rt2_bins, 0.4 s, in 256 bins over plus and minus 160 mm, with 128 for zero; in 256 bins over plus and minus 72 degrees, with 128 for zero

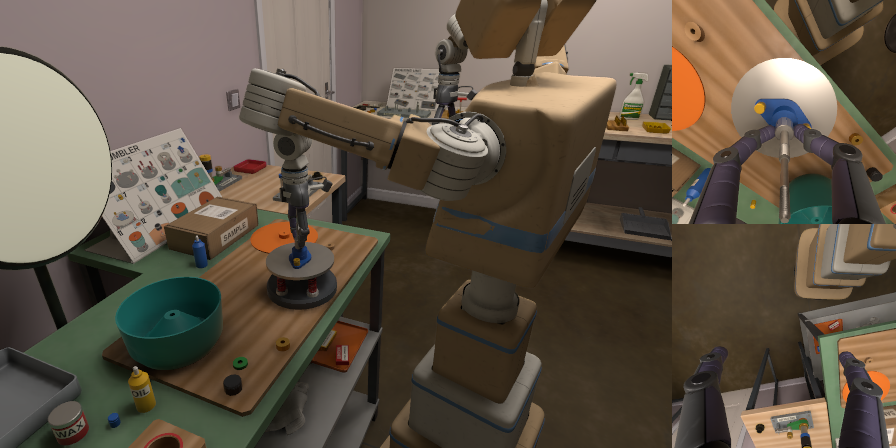R 317 -351 1156, 0 0 -100, 0 100 0, 126, tips 0 -74 146, 0 74 147. L 410 212 1010, 0 0 -100, -88 48 0, 19, tips 0 19 146, 0 -17 147. Base. Camera -223 863 1495, 56 -70 -45, -79 -62 -1

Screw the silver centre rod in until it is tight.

0 128 128 128 128 128 128 0 128 128 128 128 128 128 128 127 128 128 128 87 251 128 122 126 128 135 125 128 128 128
